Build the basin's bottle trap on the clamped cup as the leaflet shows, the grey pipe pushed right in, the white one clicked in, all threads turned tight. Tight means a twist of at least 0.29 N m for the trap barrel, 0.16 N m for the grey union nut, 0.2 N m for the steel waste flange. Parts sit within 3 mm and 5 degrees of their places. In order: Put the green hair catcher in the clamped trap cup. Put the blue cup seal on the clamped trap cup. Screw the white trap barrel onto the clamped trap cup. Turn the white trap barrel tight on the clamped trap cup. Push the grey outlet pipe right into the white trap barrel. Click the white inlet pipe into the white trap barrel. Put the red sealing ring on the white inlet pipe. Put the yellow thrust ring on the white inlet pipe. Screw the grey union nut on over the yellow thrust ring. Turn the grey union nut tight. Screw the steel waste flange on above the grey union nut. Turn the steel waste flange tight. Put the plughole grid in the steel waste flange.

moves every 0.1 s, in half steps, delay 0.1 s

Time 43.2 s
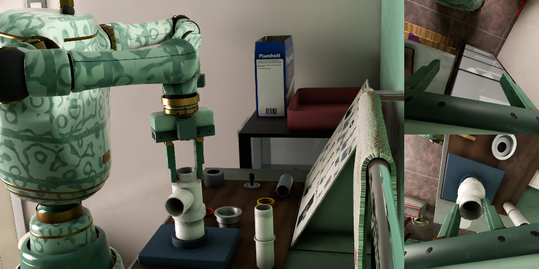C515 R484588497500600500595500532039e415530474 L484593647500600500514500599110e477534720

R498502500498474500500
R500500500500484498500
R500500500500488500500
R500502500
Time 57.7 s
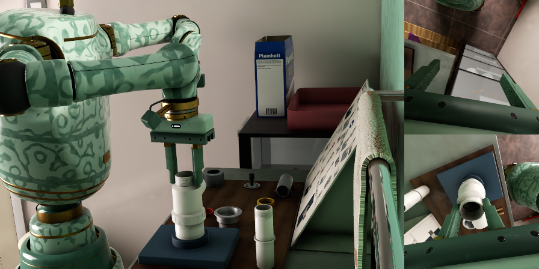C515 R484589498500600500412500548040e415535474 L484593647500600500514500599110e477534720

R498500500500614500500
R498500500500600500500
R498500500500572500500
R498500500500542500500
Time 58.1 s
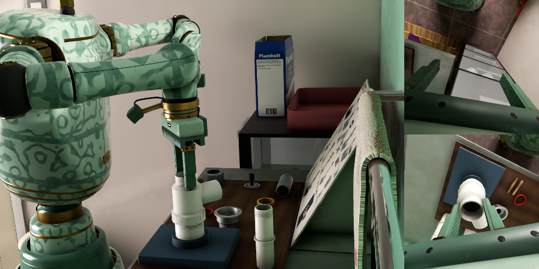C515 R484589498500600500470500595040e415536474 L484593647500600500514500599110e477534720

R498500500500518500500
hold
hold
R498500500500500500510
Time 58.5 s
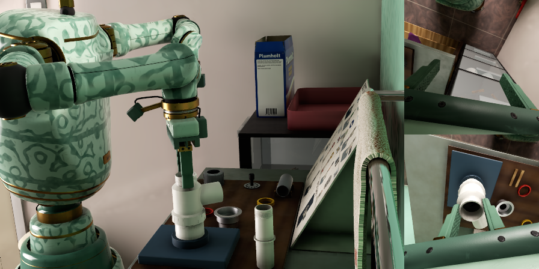C515 R484589498500600500483500598040e415537474 L484593647500600500514500599110e477534720

hold
hold
hold
R500498500500496500500
R500498500500482500500
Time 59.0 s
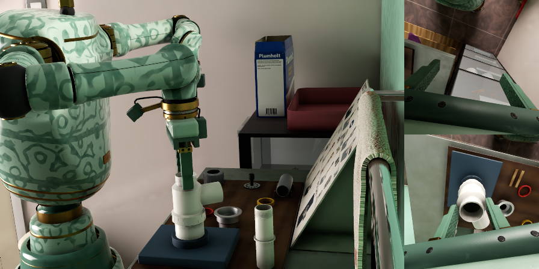C515 R483590498500600500482500598050e415537474 L484593647500600500514500599110e477534720

R500500500500460500500
R500500500500428500500
R500498500500402500500
R500498500500388500500e500490500
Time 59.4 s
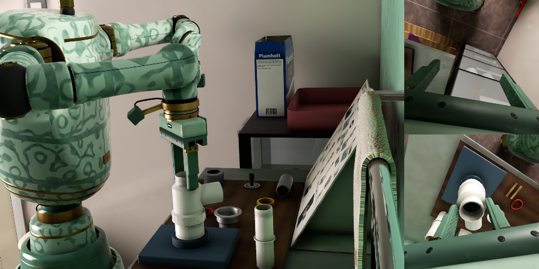C515 R484590498500600500446500584050e415536474 L484593647500600500514500599110e477534720

R498500500500382500500
R498500500500382500500
R498500500500384500500
R500498500500382500500
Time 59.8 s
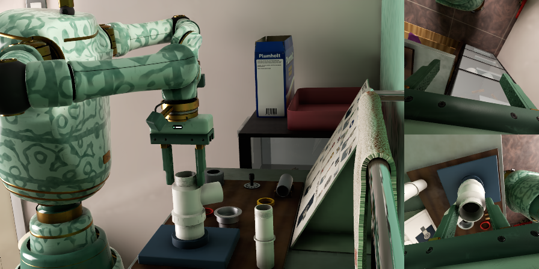C515 R483590498500600500401500514050e415535474 L484593647500600500514500599110e477534720

R500498500500384500500
R500498500500384500500e500490500
R500500500500382500500
R498498502500384500500
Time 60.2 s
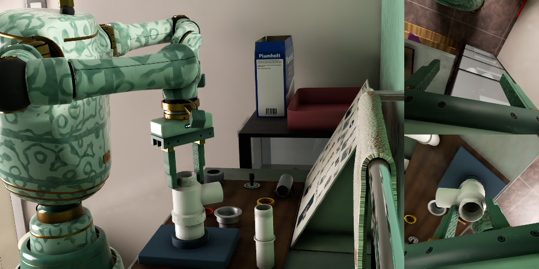C515 R484590498500600500425500434050e415534474 L484593647500600500514500599110e477534720

R498500502500384500500
R500500500500384500500
R500498500500384500500
R500498500500382500500
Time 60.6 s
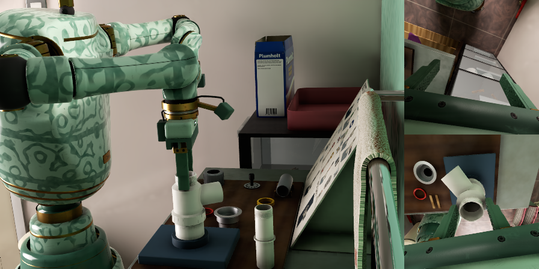C515 R484590498500600500501500400050e415533474 L484593647500600500514500599110e477534720

R498498500500382500500e500490500
R498500500500382500500
R500498500500384500500
R498500500500384500500
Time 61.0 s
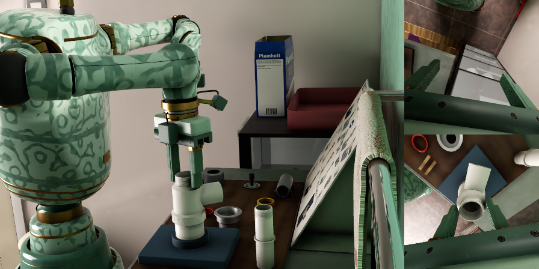C515 R484590498500600499577499436050e415532474 L484593647500600500514500599110e477534720

R500500500500382500500
R500498500500384500500
R500498500500382502500e502486500
R498500500500384502500
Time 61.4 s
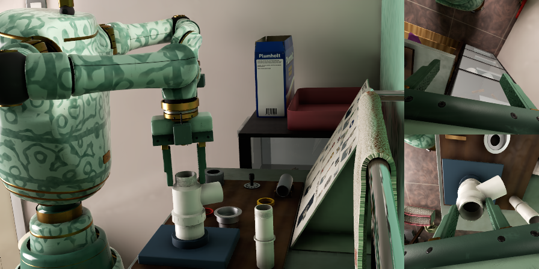C515 R484590498501600499599500517050e415531474 L484593647500600500514500599110e477534720

R498498500500392500500
R498500500500414500500
R500498500500444500500
R500498500500470500500
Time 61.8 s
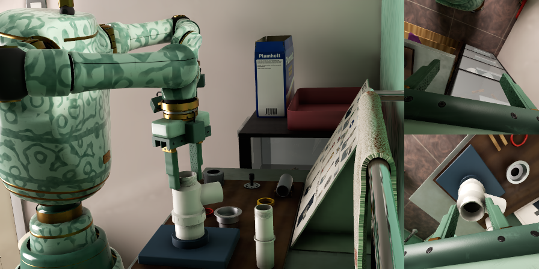C515 R484590498500600500564500577050e415530474 L484593647500600500514500599110e477534720

R498500500500490500481
R498500500
hold
hold
R498500500500504500500
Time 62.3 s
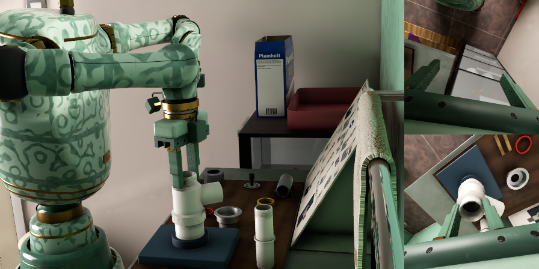C515 R484590498500600500557500582040e415529474 L484593647500600500514500599110e477534720

R498500500500520500500
R498500500500542500500
R498500500500574500500
R498500500500602500500
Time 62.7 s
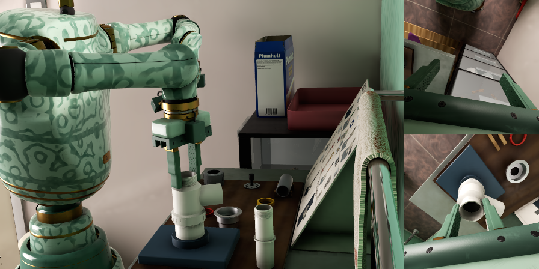C515 R484590498500600500579500561040e415530474 L484593647500600500514500599110e477534720

R498500500500616500500
R498500500500620500500
R498500500500618500500e502498500
R498500500500620500500
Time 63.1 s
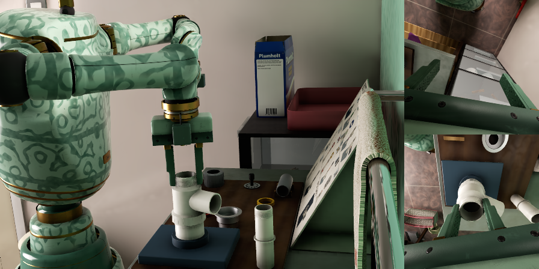C515 R484590498500600500599500489040e415531474 L484593647500600500514500599110e477534720

R498500500500618500500
R498500500500620500500
R498500500500618500500
R498500500500620500500
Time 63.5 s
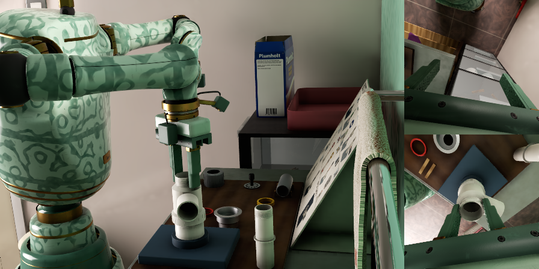C515 R484590498500600500547500412040e415532474 L484593647500600500514500599110e477534720

R498500500500620500500
R498500500500618500500
R498500500500618500500
R498500500498620500500e500500500
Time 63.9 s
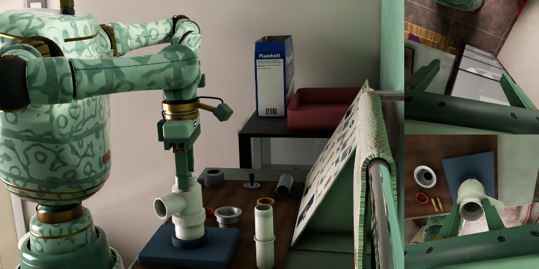C515 R484590498500600500471500404040e415533474 L484593647500600500514500599110e477534720

R498500500498620500500
R498500500498620500500
R498500500500618500500
R498500500500618500500
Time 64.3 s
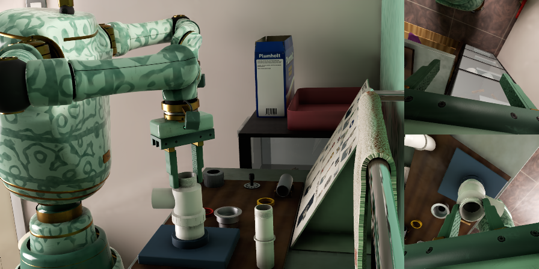C515 R484590498500600500408500461040e415534474 L484593647500600500514500599110e477534720

R498500500500618500500
R498500500500620500500e502500500
R498500500500620500500
R498500500500618500500
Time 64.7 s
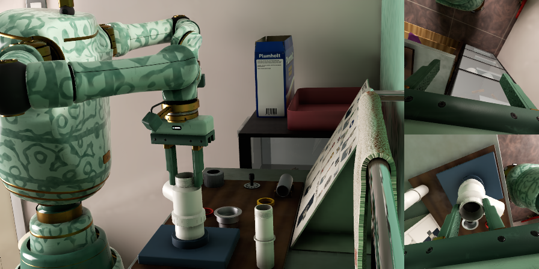C515 R484590498500600500412500547040e415535474 L484593647500600500514500599110e477534720

R498500500500616500500
R498500500500612500500
R498500500500588500500
R498500500500560500500
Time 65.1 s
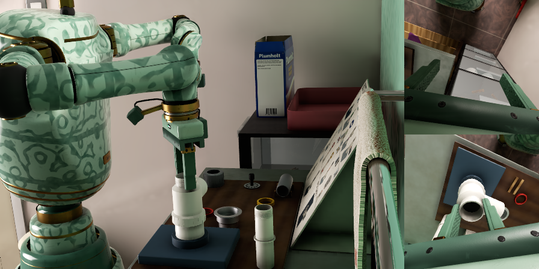C515 R484590498500600500474500597040e415537474 L484593647500600500514500599110e477534720

R498500500500532500500
hold
hold
R498500500500500500530
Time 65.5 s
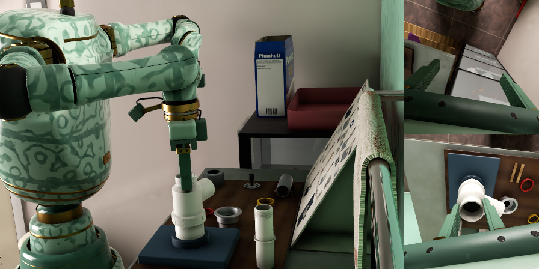C515 R484590498500600500494500600040e415537474 L484593647500600500514500599110e477534720

hold
hold
R500498500
R500498500500496500500
R500498500500480500500
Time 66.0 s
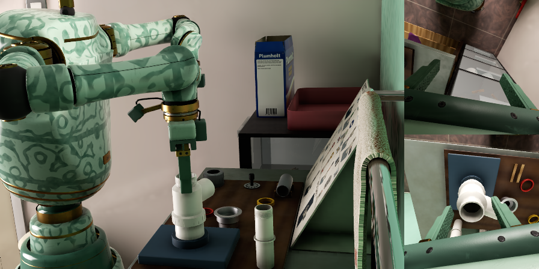C515 R483590498500600500494500600070e415537474 L484593647500600500514500599110e477534720

R500500500500460500500
R500500500500430500500e500490500
R498498500500402500500
R498498500500390500500
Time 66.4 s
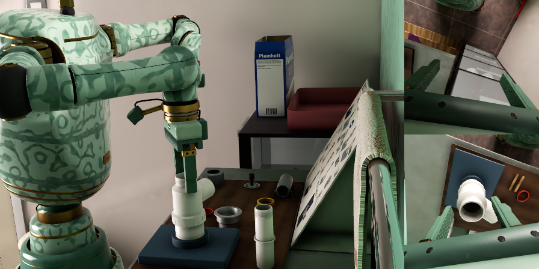C515 R484591498500600500465500594070e415536474 L484593647500600500514500599110e477534720

R498500500500384500500
R500498500500384500500
R500498500500384500500
R500498500500384500500
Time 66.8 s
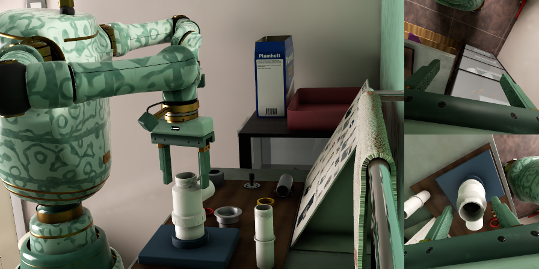C515 R484590498500600500404500526070e415535474 L484593647500600500514500599110e477534720

R500498500500384500500
R500498500500384500500e500488500
R498500500500384500500
R498498500500386500500
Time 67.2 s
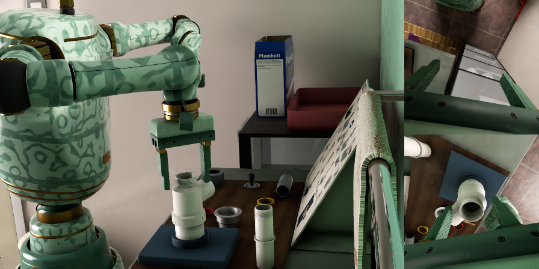C515 R484590498500600500412500453070e415534474 L484593647500600500514500599110e477534720

R498500502500384500500
R500500502500382500500
R500498500500384500500
R500498500500384500500
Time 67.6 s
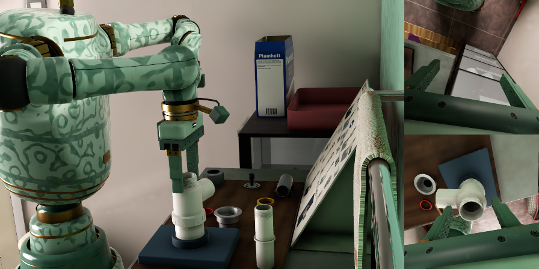C515 R484590498500600500477499403070e415533474 L484593647500600500514500599110e477534720

R500500500500386500500
R498506500500396500500e500492500
R498514500500414500500
R500528500500446500500
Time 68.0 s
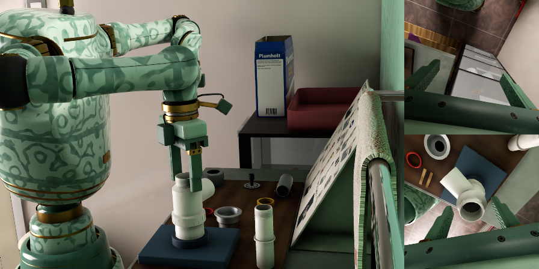C515 R484591498500600499555499417070e415532474 L484593647500600500514500599110e477534720

R498542500500476500500
R498540500
R498526500
R498512500
